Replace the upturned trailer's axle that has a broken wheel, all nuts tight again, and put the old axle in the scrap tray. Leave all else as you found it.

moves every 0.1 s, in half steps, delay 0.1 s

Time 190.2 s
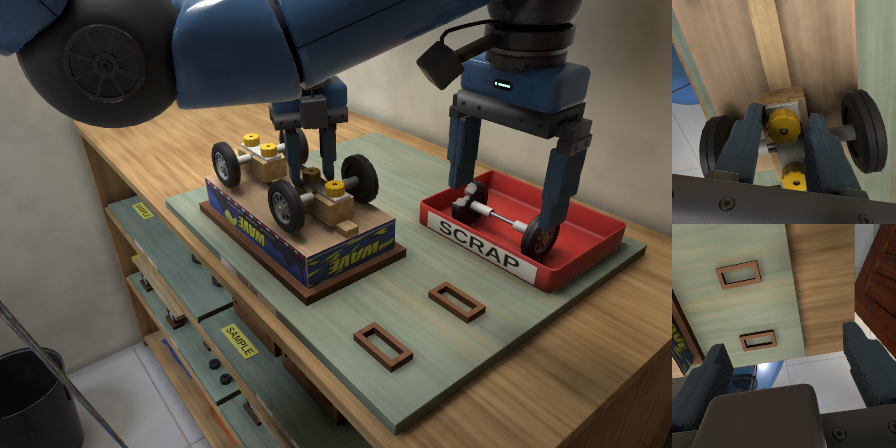C531 R538559359500600500560500420094e463514333 L489577412500600500597500524036e409511408

hold
L500472500
L497448503500500500507
L490440517
L480444535500500500515
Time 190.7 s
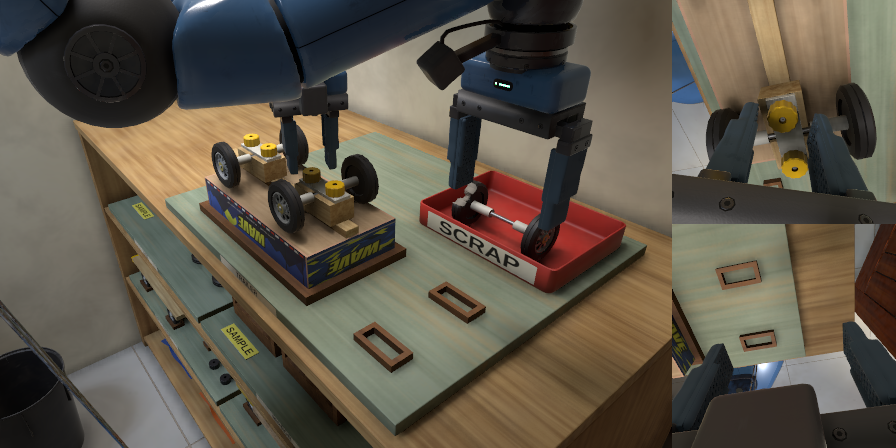C531 R538559359500600500560500420094e463514333 L489569413500600500597500524043e408512409

L466454559
L455464578500500500517
L450466585
L450466585500500500516
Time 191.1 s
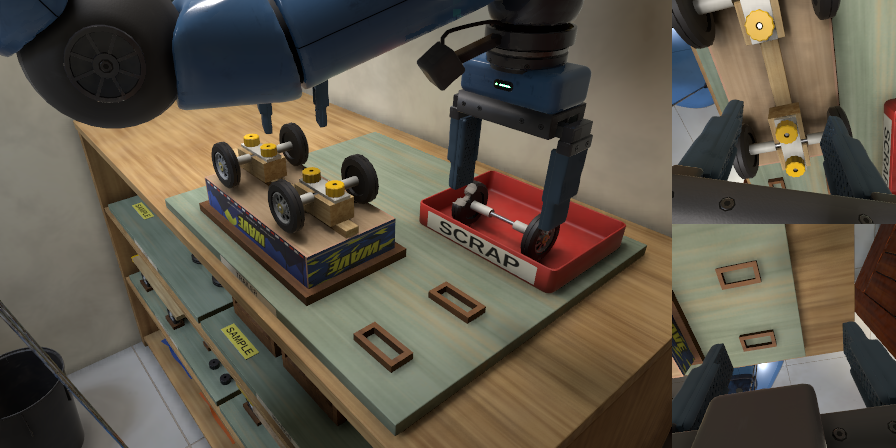C531 R538559359500600500560500420094e463514333 L481559427501600500597499524074e402515414

L453468584
L456470577501500503506
L466476559
L477484540
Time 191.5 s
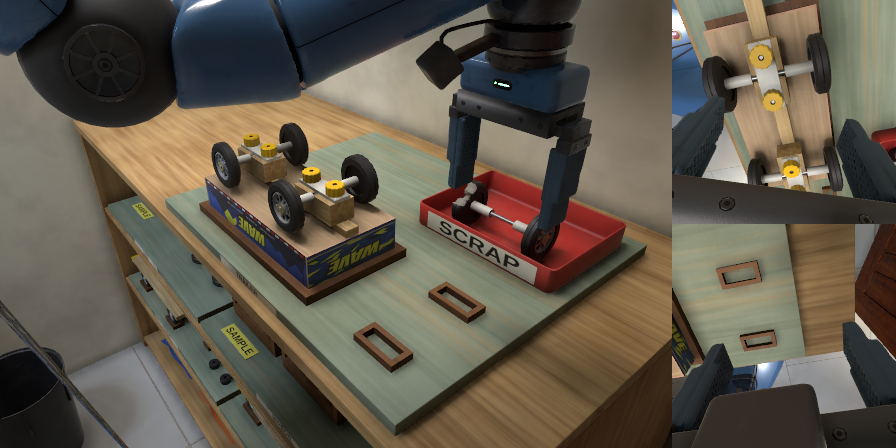C531 R538558359500600500560500420094e463514333 L471552444500600500597500524094e398517420

L489492519
hold
hold
hold
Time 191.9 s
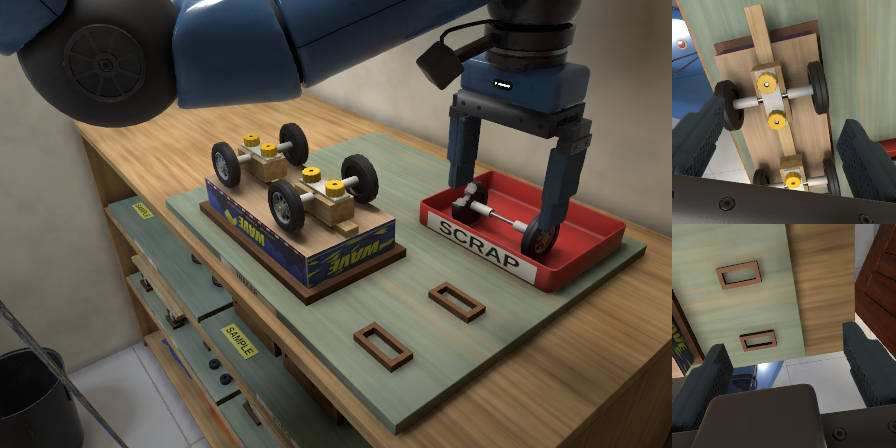C531 R538559359500600500560500420094e463514333 L469551448500600500597500524094e397517421

hold
hold
hold
hold
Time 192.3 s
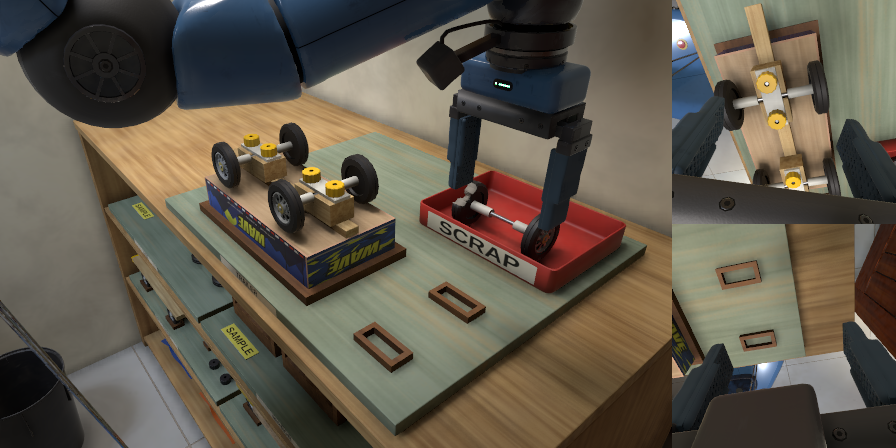C531 R538559359500600500560500420094e463514333 L469551448500600500597500524094e398517421

hold
hold
hold
hold
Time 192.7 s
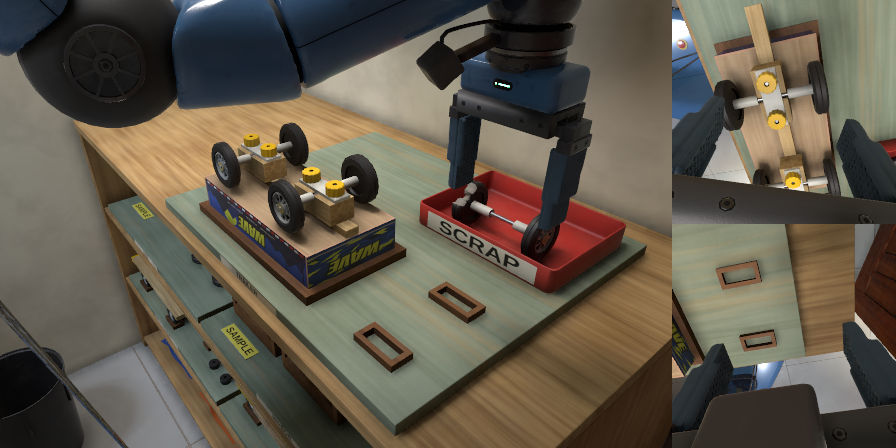C531 R538559359500600500560500420094e463514333 L469551448500600500597500524094e398517421

done
